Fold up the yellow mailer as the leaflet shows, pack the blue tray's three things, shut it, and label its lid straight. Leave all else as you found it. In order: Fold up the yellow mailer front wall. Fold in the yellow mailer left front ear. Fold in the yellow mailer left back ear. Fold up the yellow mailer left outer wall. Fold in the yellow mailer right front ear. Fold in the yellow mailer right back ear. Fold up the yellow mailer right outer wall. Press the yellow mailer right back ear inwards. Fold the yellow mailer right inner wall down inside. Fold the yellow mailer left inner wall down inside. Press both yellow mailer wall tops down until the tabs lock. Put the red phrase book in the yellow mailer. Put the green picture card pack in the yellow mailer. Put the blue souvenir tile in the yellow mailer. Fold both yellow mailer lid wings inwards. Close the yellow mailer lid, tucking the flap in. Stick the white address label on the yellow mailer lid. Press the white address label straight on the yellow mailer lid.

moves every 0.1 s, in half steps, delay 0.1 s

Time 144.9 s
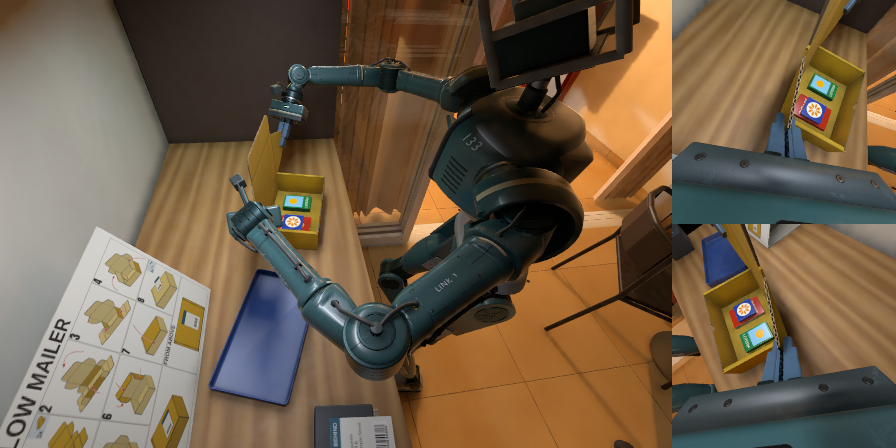C548 R463649463475571435408503538002e551609512 L459649386481571568596498529002e519606292

R512498493502538499500e539480529 L514504505496460498500
R511500492502538499500 L512504506496462498500
R511500492502538499500 L510504507496462495500
R511500492502538499500 L510506507498462497500
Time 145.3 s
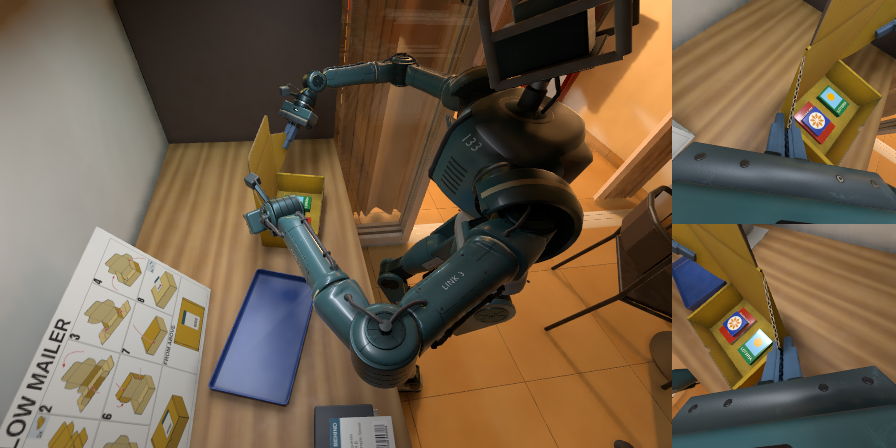C548 R466649461457572445422502563002e559606518 L462649387462571560583498555002e520601290

R510502490503538500500 L510506507497462500500
R513502490501538504500 L513508508497462502500
R513506490500536507500 L513510508498462507500
R514506489502536509500 L513510508499462508500
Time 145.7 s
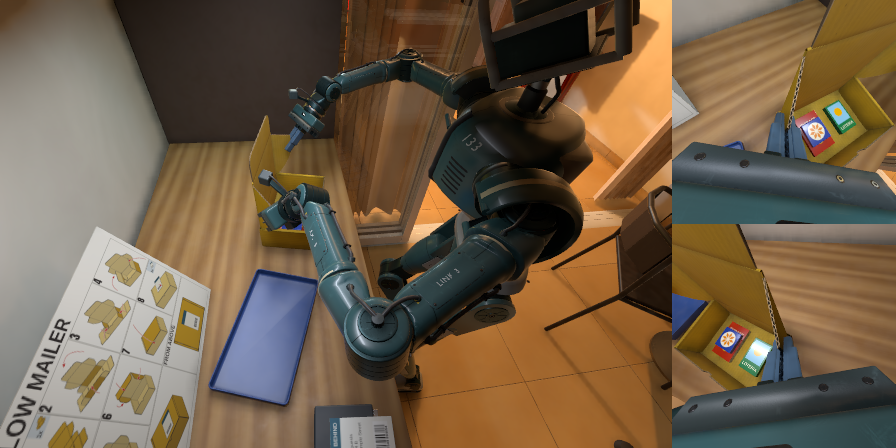C548 R468649459441571460444500583002e564603521 L465649390446570546565500576002e518603293

R514506489499536508500 L513512508500462507500
R512506489499536508500 L512512509502462509500
R509508488499538508500 L510512510502462509500
R509508488496538508500 L510512510503462508500
